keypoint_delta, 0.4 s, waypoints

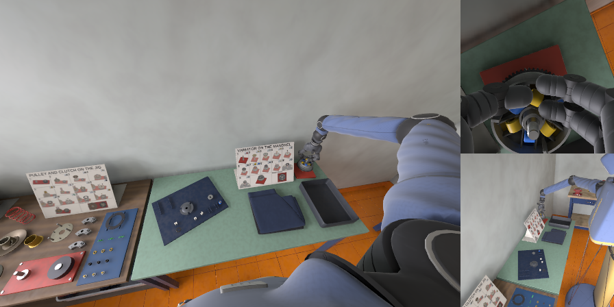R 585 845 823, 9 98 15, 94 -3 -34, 4, tips 0 -16 159, 15 8 158, -15 13 161. Base. Camera 1734, 0 69 72, 100 1 0

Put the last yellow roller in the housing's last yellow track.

R500500500504500498495500501t500499500i500501500m500500500 B500500500
